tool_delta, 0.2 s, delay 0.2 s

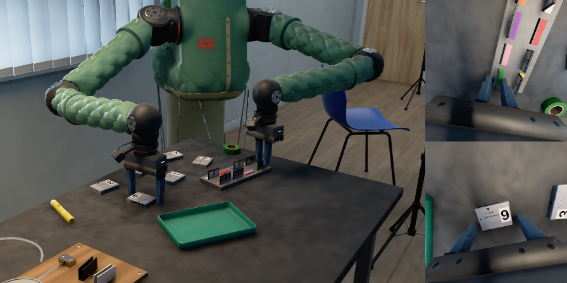R -162 597 1242, 0 100 0, -85 0 53, 85. L 170 572 1455, 0 100 0, -70 0 71, 20. Camera 615, 1 33 94, 100 -3 0

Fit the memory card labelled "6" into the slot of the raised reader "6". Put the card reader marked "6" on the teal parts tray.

R500500504500500500500 L500501504500500500500
